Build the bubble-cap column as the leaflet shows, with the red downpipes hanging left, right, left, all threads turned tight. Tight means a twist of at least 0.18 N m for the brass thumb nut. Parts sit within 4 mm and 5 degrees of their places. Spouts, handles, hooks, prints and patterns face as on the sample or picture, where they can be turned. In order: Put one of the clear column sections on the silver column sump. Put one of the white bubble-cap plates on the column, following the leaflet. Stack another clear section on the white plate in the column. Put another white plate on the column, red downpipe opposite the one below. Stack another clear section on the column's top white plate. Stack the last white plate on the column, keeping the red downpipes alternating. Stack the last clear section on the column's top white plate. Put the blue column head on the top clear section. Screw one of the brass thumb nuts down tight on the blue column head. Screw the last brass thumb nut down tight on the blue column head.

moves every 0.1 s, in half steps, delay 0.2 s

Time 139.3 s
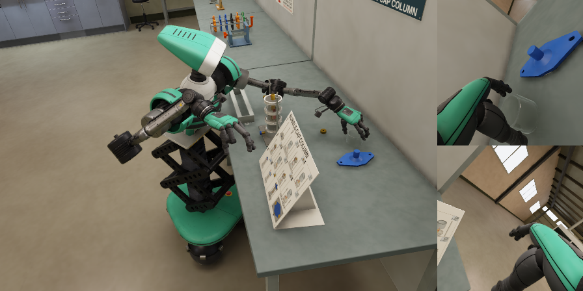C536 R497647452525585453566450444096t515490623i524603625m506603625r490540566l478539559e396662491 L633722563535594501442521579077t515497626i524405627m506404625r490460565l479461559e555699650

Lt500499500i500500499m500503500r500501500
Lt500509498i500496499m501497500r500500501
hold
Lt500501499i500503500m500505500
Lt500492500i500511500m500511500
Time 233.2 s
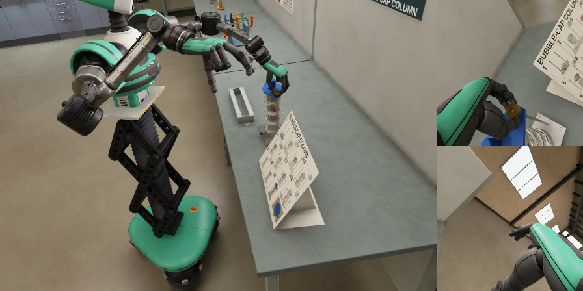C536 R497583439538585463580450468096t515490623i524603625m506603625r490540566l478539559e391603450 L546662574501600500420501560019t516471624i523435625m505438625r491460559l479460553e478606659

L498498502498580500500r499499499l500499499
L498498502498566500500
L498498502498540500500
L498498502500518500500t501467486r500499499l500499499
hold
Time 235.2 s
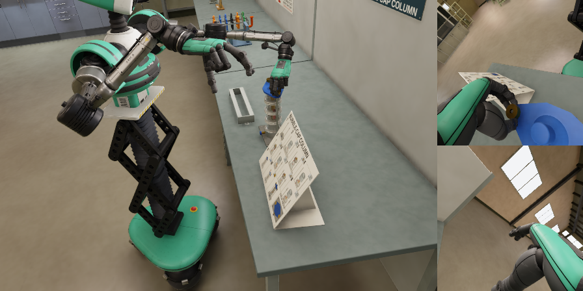C536 R497583439538585463580450468096t515490623i524603625m506603625r490540566l478539559e391603450 L546663574501600499548501588019t511471623i525438625m507436625r490457556l478458551e484610624

Lt501501500i500499500m501500500
Lt501501500i500499500m501499500
Lt501502500i500498500m500499500
Lt500502500i500498500m500499500
Lt501506500i500494499m500494499r500501502l500501501
Lt502510500i499489499m500488498r500504504l501503503
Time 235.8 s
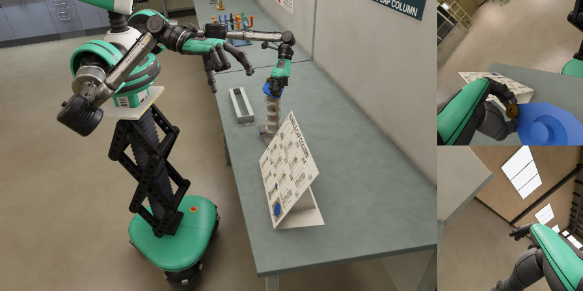C536 R497583439538585463580450468096t515490623i524603625m506603625r490540566l478539559e391603450 L546662574501600499548501588025t511474623i526434626m507433626r490457556l478458551e484610624

Lt503508501i498491500m499488498r500501505l500501504
Lm499494500r500501503l500501503
Lt502501501m499500501r500499505l501501505
Lt501500500
Lm500502500l501501504
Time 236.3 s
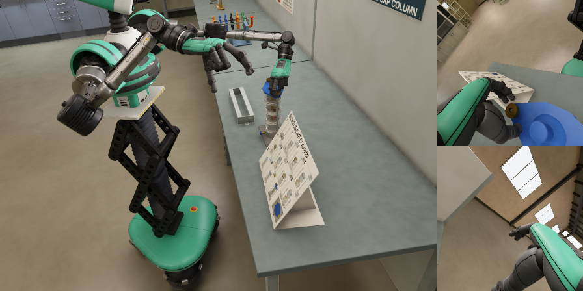C536 R497583439538585463580450468096t515490623i524603625m506603625r490540566l478539559e391603450 L546662574501600499547500588046t514483624i524423625m506421625r490459561l478460556e484610625

Lr500500502
L500500500500492500500
L502500500500470500500r500501501e498502564
L500500502500446500500r500501501
L498498504500422500500
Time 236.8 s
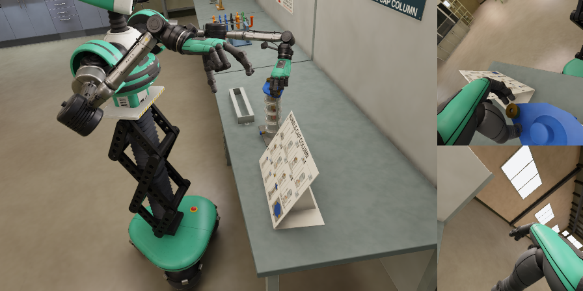C536 R497583439538585463580450468096t515490623i524603625m506603625r490540566l478539559e391603450 L546662574501600500540500592044t515483624i524423625m506423625r490459565l479461559e484610630

L498498502498404500500
L498498500498398500500
L498500498496400500500
L498498498498406500500
L498498498498410500500
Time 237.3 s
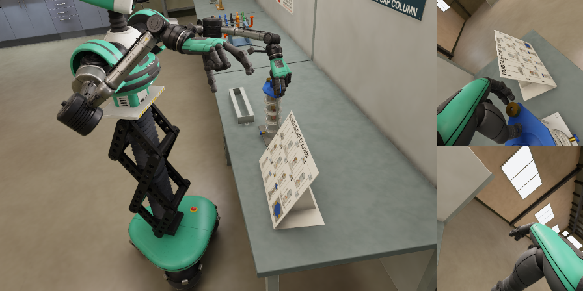C536 R497583439538585463580450468096t515490623i524603625m506603625r490540566l478539559e391602450 L546662574501600501464500593044t515483624i524423625m506423625r490460566l479461559e479610655

L498498498498410500500e495500512
L500500498498400500500e501518492
L502500500500396500500
L502496498500408500500
L500498498500430500500
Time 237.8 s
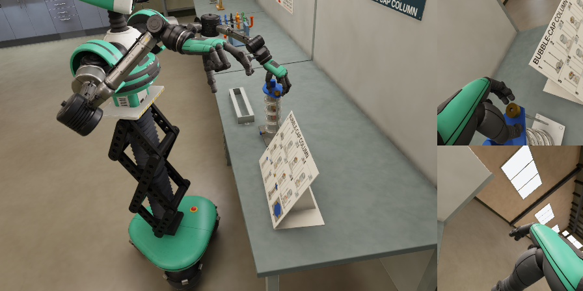C536 R497583439538585463580450468096t515490623i524603625m506603625r490540566l478539559e391602450 L546662574501600500407501537044t515483624i524423625m506423625r490460566l479461559e478610657

L500500500502462500500
L500500502502486500500
hold
hold
Lt500499500i500501500m500501500
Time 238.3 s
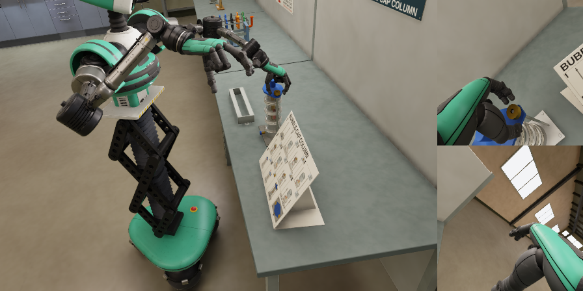C536 R497583439538585463580450468096t515490623i524603625m506603625r490540566l478539559e391602450 L546662574501600500400501505044t515483624i524423625m506423625r490460566l479461559e480610652

Lt500494500i500507500m500507500
L498500500t500488500i500512500m500512500
L498500500500498500500t500489500i500512500m500512500
Lt500489500i500505500m500507500
L500500502t500502500i500501500m500505500
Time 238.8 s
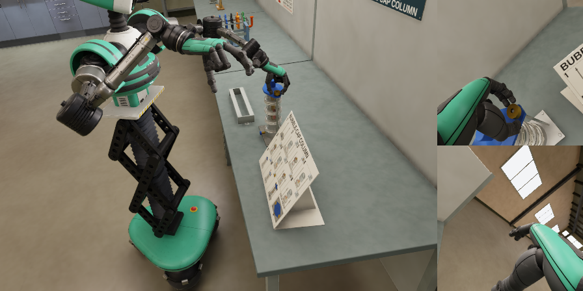C536 R497583439538585463580450468096t515490623i524603625m506603625r490540566l478539559e391602450 L546662574501600500400501505025t515473624i524433626m506434625r490460566l479461559e480610652

Lt501493498i499506499m500504499
L500502502500504500500t503476491i498515495m499511494r500500497l500499498
L498502500500524500500t505461482i497522492m499518491l501500497
L498500500500548500500t505459480i496523491m499519490r500500497l501500497
L500500502500576500500t505459480i496523491m499519491r500500497l501500497
L500500502500592502500r500500497e487494533
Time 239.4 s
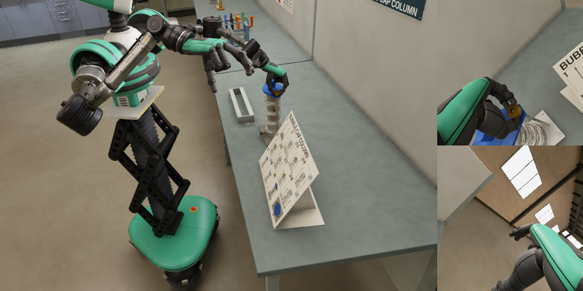C536 R497583439538585463580450468096t515490623i524603625m506603625r490540566l478539559e391602450 L546662574501600500401501515019t515471624i525435625m506437624r490460563l479461557e479611655

L500500502500598500500t505460480r500500497l500500498
L500500500498594500500t504464483i496523492m500518492r500500497l500500498
L500500500498594500500t504466484i496521492m501516492l500500498
L498500500500594500500t504468486i495520492m501515493r500499497l500499498
L498500500500586500500t504470488i495519493m500515494
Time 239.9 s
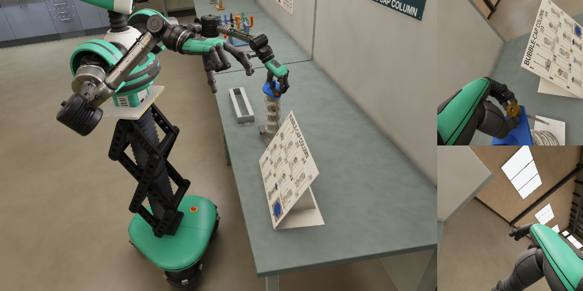C536 R497583439538585463580450468096t515490623i524603625m506603625r490540566l478539559e391602450 L546662574501600500440501580018t514470624i526435626m505438625r491460559l479461554e477611658

L498498500500574500500t504472489m499515494l500499499
L498498502500552500500i497518494m499514494r499499499l500499499
L496500502
Lt503472489r499499499l500499499
Lr500498499
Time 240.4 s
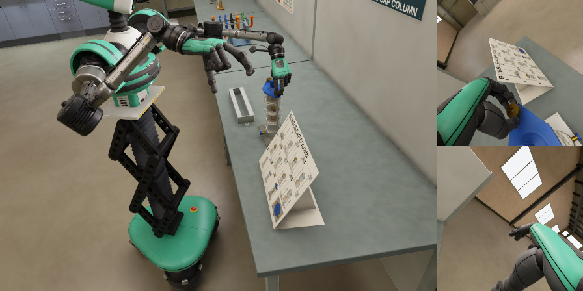C536 R497583439538585463580450468096t515490623i524603625m506603625r490540566l478539559e391602450 L546662574500600499497501600020t515470624i524435626m506437625r490459557l479459552e481614647

Lt503471488i497519493
Lt502479493i498514496m500510496r500499500
Lt501494499i500504499m500503499r500501500
Lt500501500i500499500m500499500
Lt500501500i500498500m500499500
